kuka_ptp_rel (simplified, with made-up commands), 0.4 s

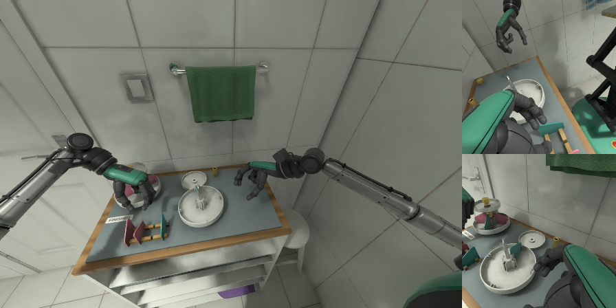R joints 27 61 -31 121 78 -51 32, 434 -119 165, -17 55 -82, 95 31 1, 51, tips 15 14 124, 24 80 126, 6 80 126, -10 40 66, -21 39 59. L joints 48 42 -34 82 98 -103 -51, 437 208 147, -36 -2 -93, -3 100 -1, 24, tips 15 -27 124, 24 -66 125, 6 -66 126, -10 -40 65, -22 -40 58. Torso joints 313. Base. Camera 114 -15 554, 79 -15 -60, -17 -98 1

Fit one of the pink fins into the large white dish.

R: PTP_REL {A1 -0.12, A2 0.00, A3 -0.05, A4 -0.01, A5 -0.08, A6 0.11, A7 -0.03}
L: PTP_REL {A1 -2.27, A2 1.83, A3 -0.61, A4 -0.49, A5 0.07, A6 0.48, A7 -3.95}
L: GRIP(23.7)
SET_torso({t1 0.9})
